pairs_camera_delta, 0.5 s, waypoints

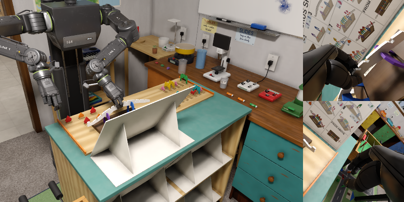R -388 20 1000, -4 86 51, 64 42 -64, 19, tips 13 24 105, 20 55 105, 5 55 105, -9 34 55, -19 34 49. L -155 22 1149, 25 72 64, -65 -37 67, 8, tips 12 -28 105, 20 -48 106, 5 -48 105, -9 -36 47, -19 -36 43. Base. Camera 721, 4 -86 -51

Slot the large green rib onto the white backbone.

R: position x=+0 y=+0 z=+0 grip=+1 thumb thumb_x=+0 thumb_y=+0 thumb_z=+0 index index_x=+0 index_y=+0 index_z=+0 ring ring_x=+0 ring_y=+0 ring_z=+0 little little_x=+0 little_y=+0 little_z=+0 | L: position x=+50 y=-66 z=+33 rotation rx=-1.7 ry=-0.8 rz=+2.1 grip=+60 thumb thumb_x=+0 thumb_y=+31 thumb_z=+0 index index_x=+0 index_y=-33 index_z=+0 middle middle_x=+0 middle_y=-32 middle_z=+0 ring ring_x=+0 ring_y=+3 ring_z=+7 little little_x=+1 little_y=+2 little_z=+4 | base forward=+0 left=+0 turn_left=+0.0
